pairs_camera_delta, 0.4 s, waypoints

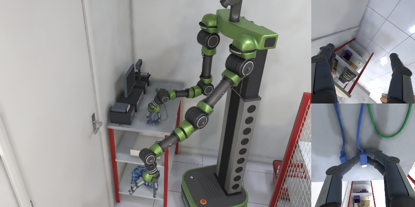R -11 131 2144, 2 85 52, 99 5 -12, 11, tips 0 -14 144, 12 14 146, -12 14 146. L -69 500 1592, -39 89 24, 88 29 39, 126, tips 0 75 145, 12 -74 147, -12 -74 147. Base. Camera 2116, 0 -85 -53

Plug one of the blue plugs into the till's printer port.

R: position x=-7 y=-84 z=+17 rotation rx=+0.5 ry=+23.9 rz=+15.2 grip=-11 thumb thumb_x=+0 thumb_y=+38 thumb_z=-27 index index_x=+0 index_y=-32 index_z=-19 middle middle_x=+0 middle_y=-34 middle_z=-19 | L: position x=+0 y=+0 z=+0
